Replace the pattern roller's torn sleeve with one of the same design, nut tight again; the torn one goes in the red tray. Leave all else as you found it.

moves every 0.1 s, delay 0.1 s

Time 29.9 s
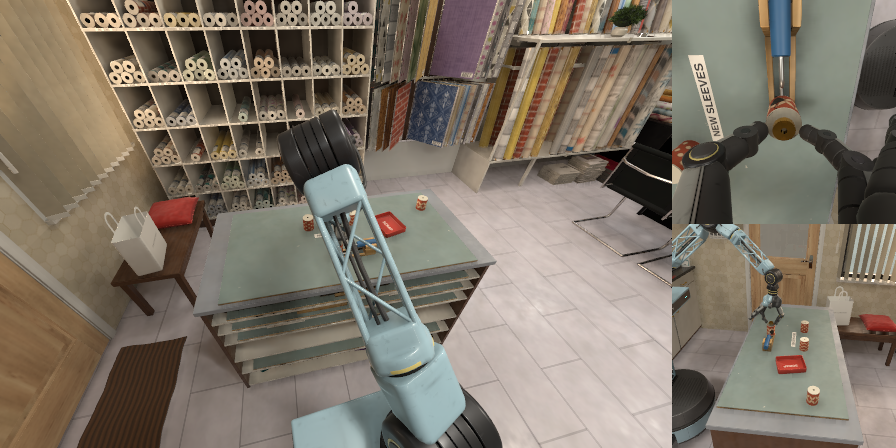C540 R502679445500600497513497401040t500467676i530625657m500530678r470625657e493545352

Rt500504500m500496500
R501500501500498500500t500506500m500495500
Rm500495500
Rt500506500m500495500
Rt500505500m500495500
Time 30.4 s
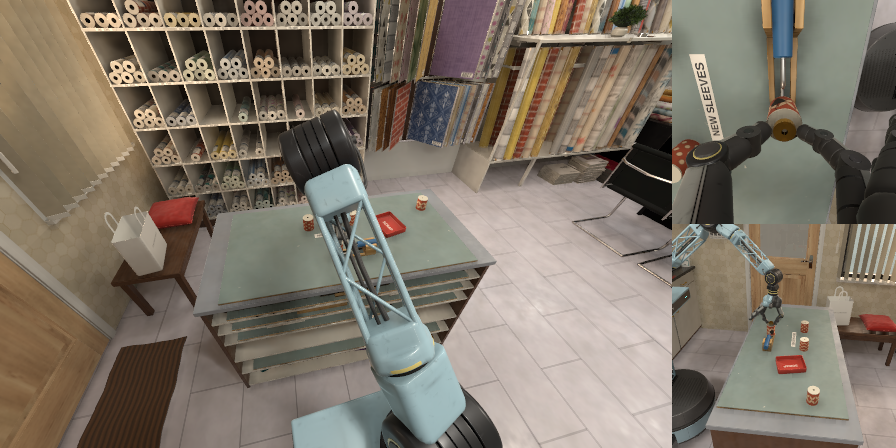C540 R502679445500600496515496401031t500472676i530625657m500526678r470625657e494545352

Rt500502499m500497499r500499501
Rt500505498i500496504m500490497r500495504
Rt500510496i500493506m500483494r500493506
R500499500500487500500t500512496i500493506m500482493r500492506
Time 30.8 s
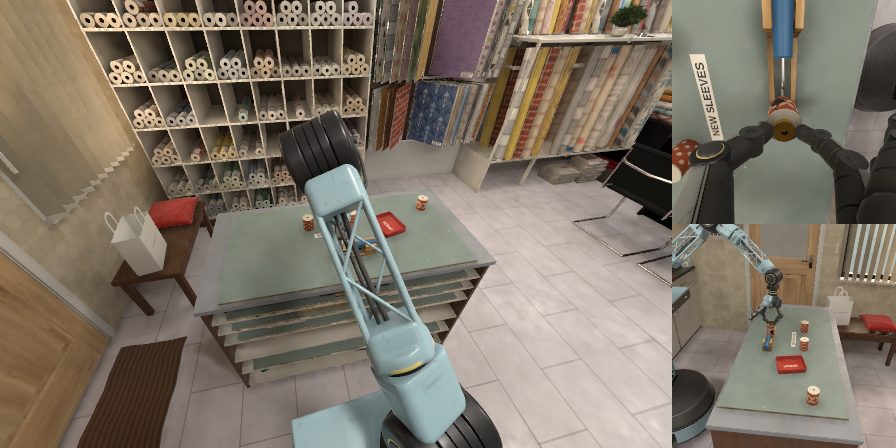C540 R502679445500600496515496401026t500475676i530623659m500524678r470622659e494545352

R500499500500466500500t500513496i500492506m500481493r500492506
R500499500500452500500i500492506r500492506
R500499500500448500500i500492506r500492505
R500499500500447501500i500492505r500492505e524491502
